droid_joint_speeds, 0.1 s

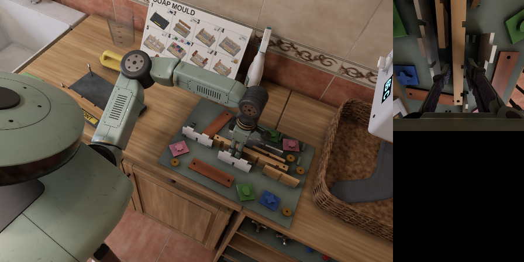R joints -25 109 81 106 69 93 -1, 625 -239 46, -1 0 -100, -99 -14 0, 34. Torso joints 602. Base. Camera 71 -371 911, 50 27 -82, 56 -82 7

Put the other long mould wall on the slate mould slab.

[0.25, 0.01, 0.07, -0.20, 0.02, 0.00, -0.03, 0.72, 0.000, 0.000, 0.000, 0.00]
